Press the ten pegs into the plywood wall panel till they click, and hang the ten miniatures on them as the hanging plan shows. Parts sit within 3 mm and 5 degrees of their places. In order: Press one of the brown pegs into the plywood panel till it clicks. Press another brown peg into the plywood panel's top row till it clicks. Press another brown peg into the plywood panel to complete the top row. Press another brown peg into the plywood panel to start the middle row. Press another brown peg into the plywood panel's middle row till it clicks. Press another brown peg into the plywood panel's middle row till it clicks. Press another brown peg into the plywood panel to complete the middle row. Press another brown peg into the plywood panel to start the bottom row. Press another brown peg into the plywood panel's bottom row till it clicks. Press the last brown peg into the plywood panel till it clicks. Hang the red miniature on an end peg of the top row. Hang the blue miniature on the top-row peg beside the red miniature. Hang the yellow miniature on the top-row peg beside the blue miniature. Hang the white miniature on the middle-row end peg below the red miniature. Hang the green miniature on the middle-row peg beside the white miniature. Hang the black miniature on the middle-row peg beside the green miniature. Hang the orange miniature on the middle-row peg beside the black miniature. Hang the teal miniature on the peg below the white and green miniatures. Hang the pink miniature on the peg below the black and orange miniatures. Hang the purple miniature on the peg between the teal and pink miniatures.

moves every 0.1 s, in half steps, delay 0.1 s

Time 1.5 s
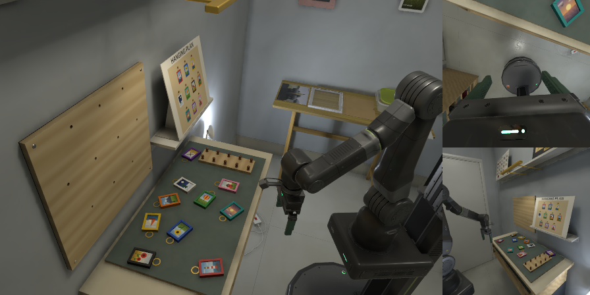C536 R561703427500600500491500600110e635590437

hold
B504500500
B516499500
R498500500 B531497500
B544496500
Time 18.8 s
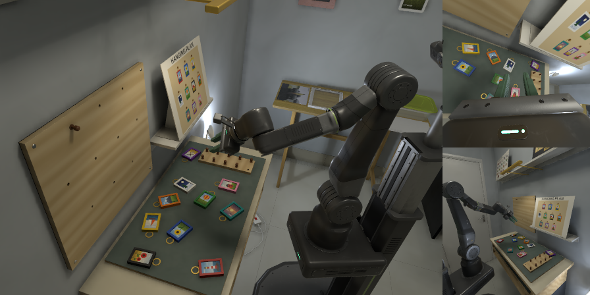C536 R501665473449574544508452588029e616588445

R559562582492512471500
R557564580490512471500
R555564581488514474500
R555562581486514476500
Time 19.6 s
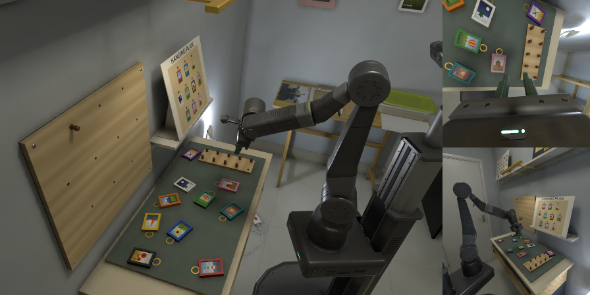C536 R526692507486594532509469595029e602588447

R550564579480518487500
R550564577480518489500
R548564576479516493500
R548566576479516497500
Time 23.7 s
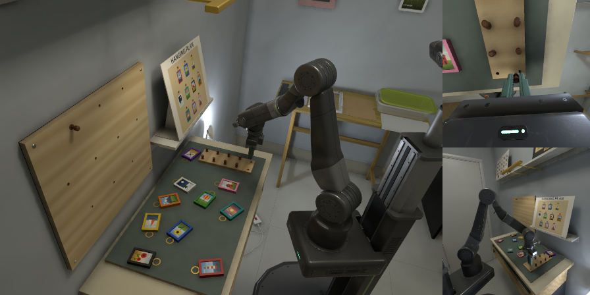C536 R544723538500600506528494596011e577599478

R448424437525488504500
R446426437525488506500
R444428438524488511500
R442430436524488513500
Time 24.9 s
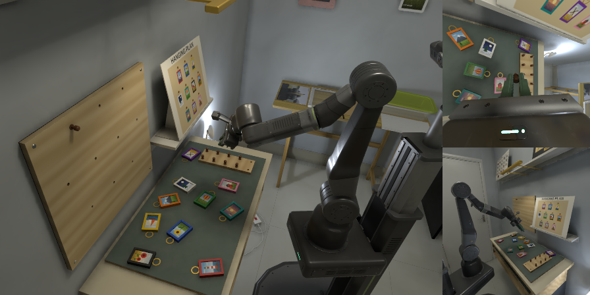C536 R506677497464578551519453586011e605588445

R433428431507492535500
R433428431506494538500
R431430433504494538500
R431430432501492536500
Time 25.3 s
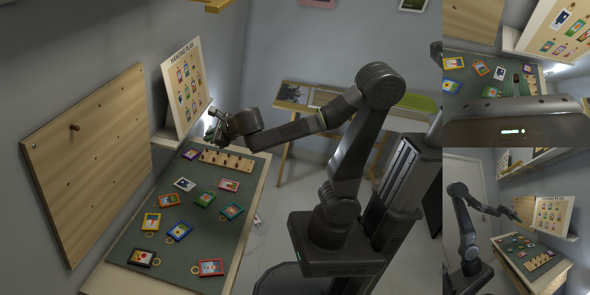C536 R492661482443563553527453584011e608588444

R431430432497492537500
R431430432495492537500
R431430433495492535500
R429430434493492535500
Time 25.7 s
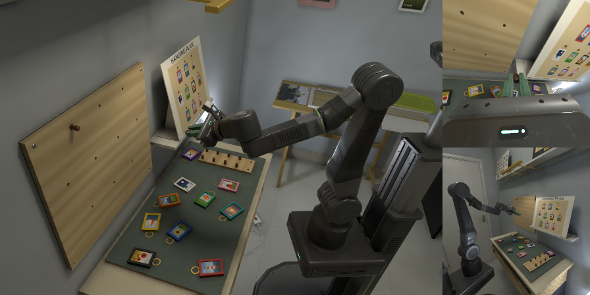C536 R478646467426546550534462586011e605588444

R429430434491490536500
R429432434491490534500
R428432436491490532500
R427432434491488532500
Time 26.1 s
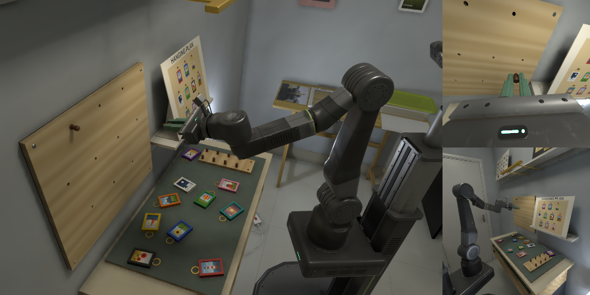C536 R463632452414528543537476590011e598588442

R428432436491488532500
R426434440490490530500
R429442448490490526500
R435450459491492524500
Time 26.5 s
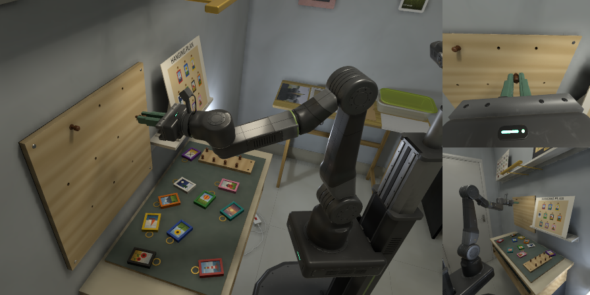C536 R447617439407511535534491594011e587590439

R446464476494494517500
R456478490498496510500
R472490500499498506500
R486494504
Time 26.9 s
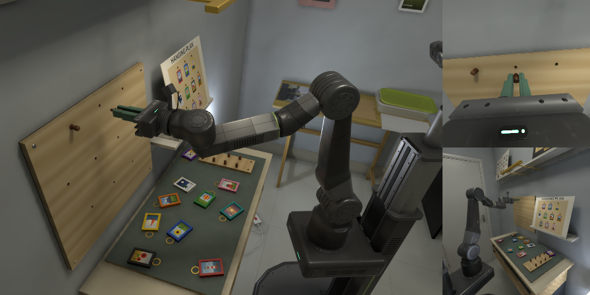C536 R434610432405501530530499595011e577594437

R497498505
hold
hold
R502498502
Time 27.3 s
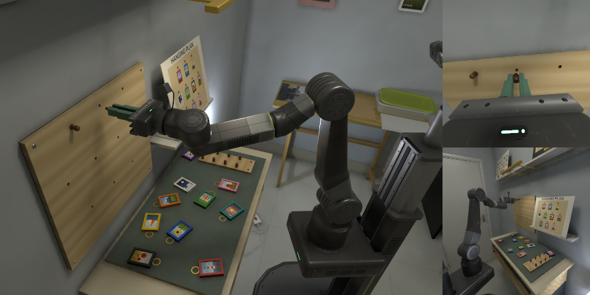C536 R432610433405500530530500595011e575594437

hold
hold
R504498501
R507498503
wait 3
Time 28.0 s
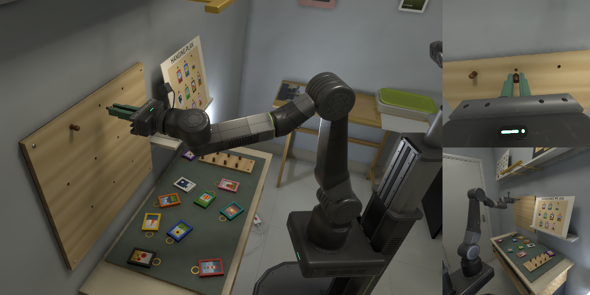C536 R432610433405500530530500595011e575594438

R488496504
R475496508
R475498510
R483498507
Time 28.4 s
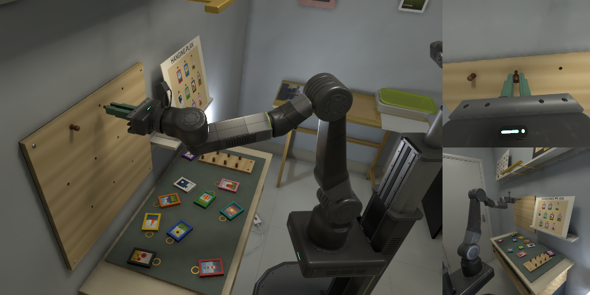C536 R429609434405500530530500595011e572595437

R487498506500502502500
R485498506
R481500507500500500500
R477500508
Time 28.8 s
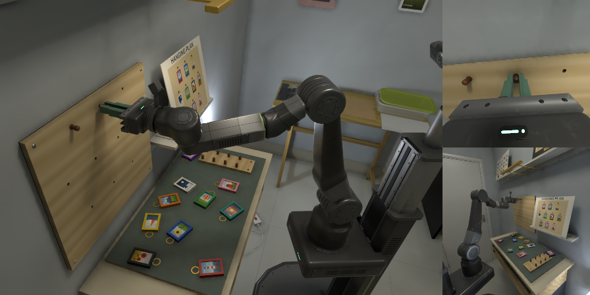C536 R426609435405500531531500595011e569596437

R477502510
R479502509
R481502509
R483502507500500500509
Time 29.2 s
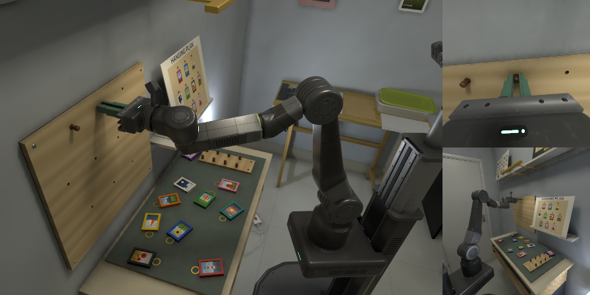C536 R424609435405500530530500595011e567597437

R493500505
R502500502
R506498501
R508498501
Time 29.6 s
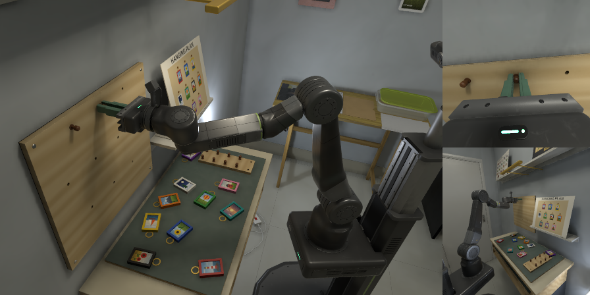C536 R424609435405500530530500595011e568597437

hold
hold
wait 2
R506498501500500500517
hold
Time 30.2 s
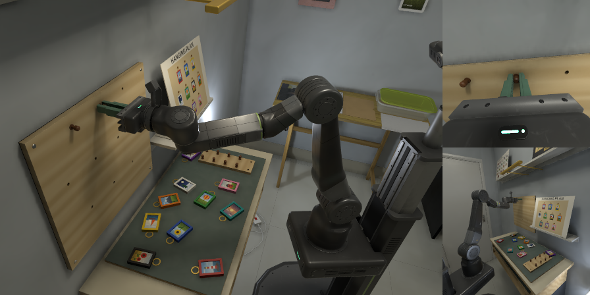C536 R424609436405500530530500595012e568597437

hold
hold
hold
hold
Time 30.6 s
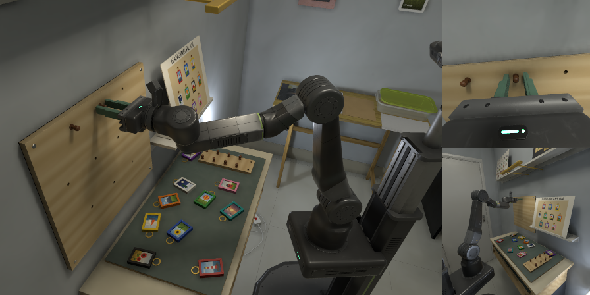C536 R425609436405500530530500595029e569597437

R512498496
R531498491
R551502492502502498500
R568514498503502491500
R581528512506502483500
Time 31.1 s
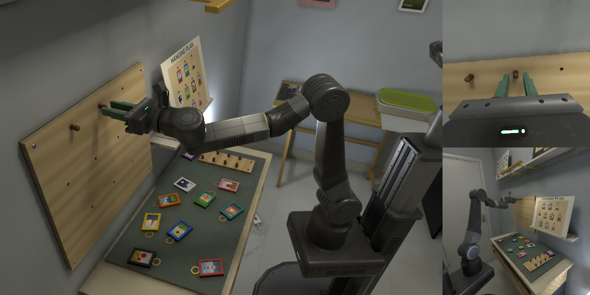C536 R430610434405500531531499595029e573595438

R588544531507506477500
R586558548508510473500
R581566557510510470500
R578568561509510468500
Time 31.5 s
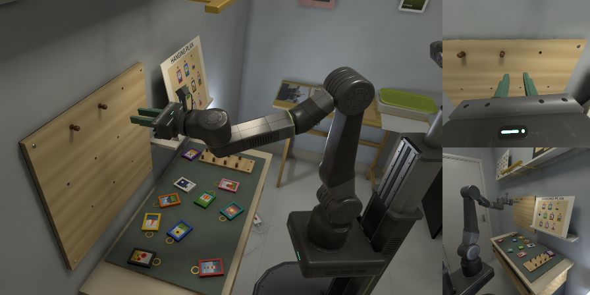C536 R448618440407513535533490594029e588590440

R576570563509512466500
R573572566509512466500
R571572568507510465500
R569574568505510463500
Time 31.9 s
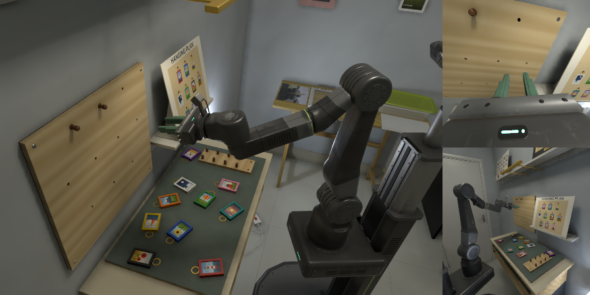C536 R464633453415531543536475590029e599588442

R567574569505510463500
R565576569504510461500
R565574569502510461500
R563574569498508462500
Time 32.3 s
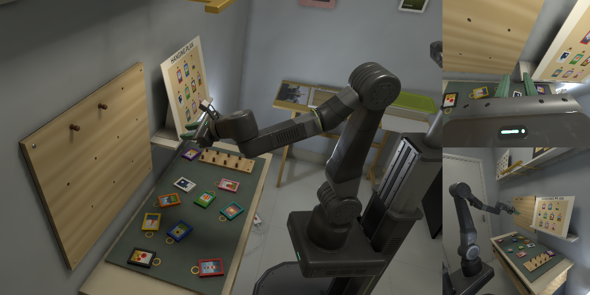C536 R478649468429551549533462587029e604588444

R561574570494508462500
R561574570492508463500
R559574570490508463500
R559574570488508463500
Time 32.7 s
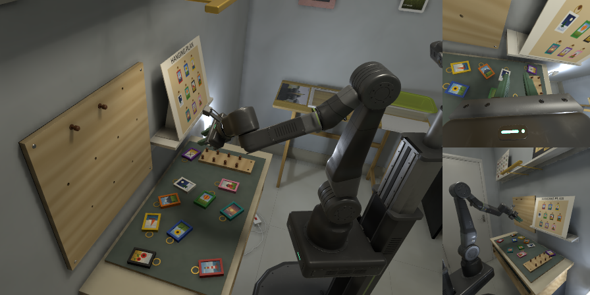C536 R491665482448569550526457586029e604588444

R557574568485508466500
R557574568483508468500
R555574569481510470500
R555574567478510473500
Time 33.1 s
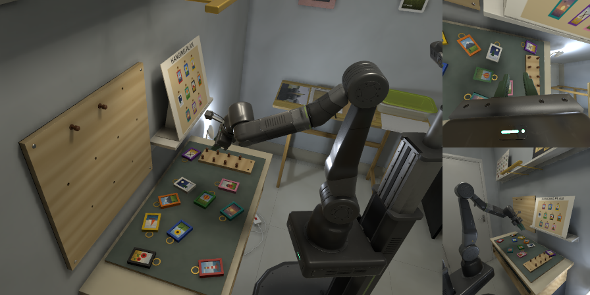C536 R504681497470584544520460590029e598588446

R553574567476510475500
R552574565475510480500
R552574565473510484500
R550574563474510486500
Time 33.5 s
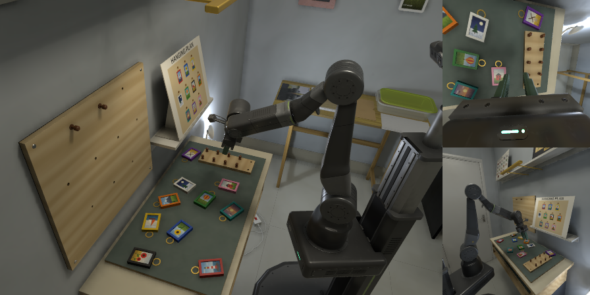C536 R515698512488595529521473594029e587591454

R548576562474512490500
R545572556474512492500
R540566549479510495500
R530558536483506496500
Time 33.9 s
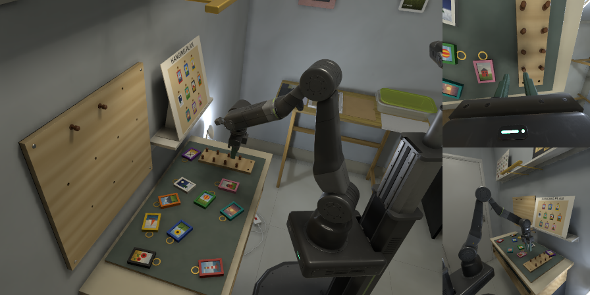C536 R525714525498599510527491596029e576596468

R517548522488504498500
R509536509492502499500
R504522501
R502510500
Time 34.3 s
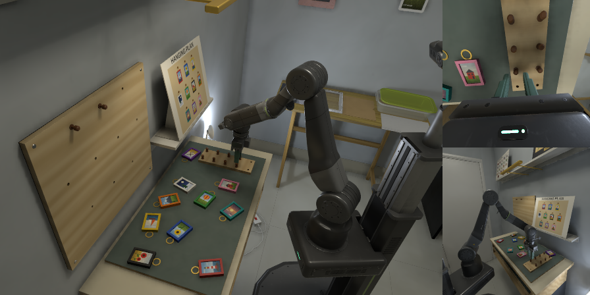C536 R529725531500600500530500595029e570602478

hold
R502500498
hold
hold
hold
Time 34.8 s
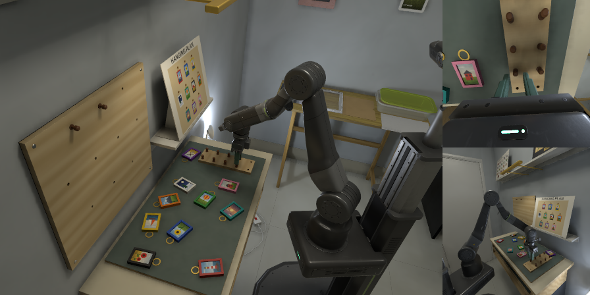C536 R529726531500600500530500595029e569602478

hold
R499500496
hold
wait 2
R500518498
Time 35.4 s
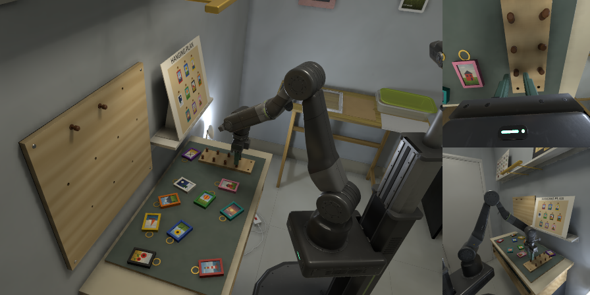C536 R529727531500600500530500595029e569602478

R500538498502500498500
R500534498
R500516498
hold
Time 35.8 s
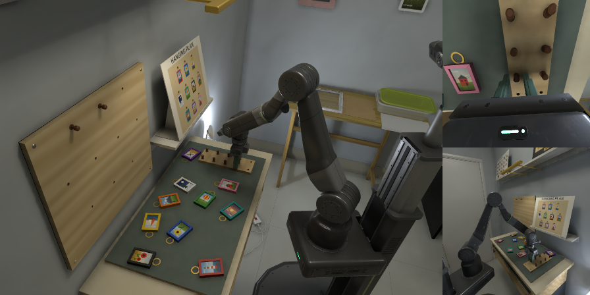C536 R529733530501600500530499595029e565605480

hold
R502498498500500500471
hold
R502500498
hold
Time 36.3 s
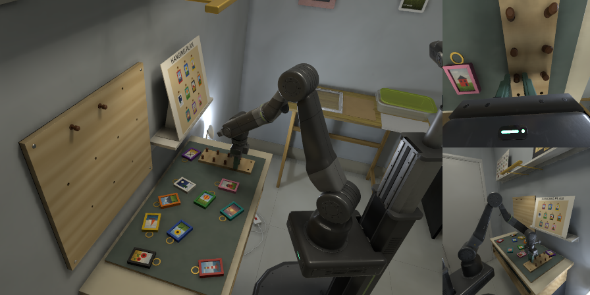C536 R529733530501600500530499595015e565605481

hold
hold
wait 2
R502480498
R499460496502500502500
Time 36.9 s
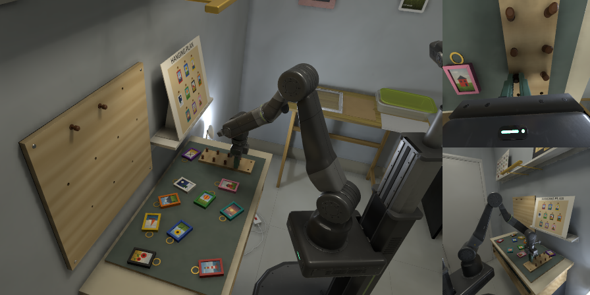C536 R529733530501600500530500595011e565605481

R490440487510498502500
R478430475521496503500
R466420463527494506500
R457414454531492507500
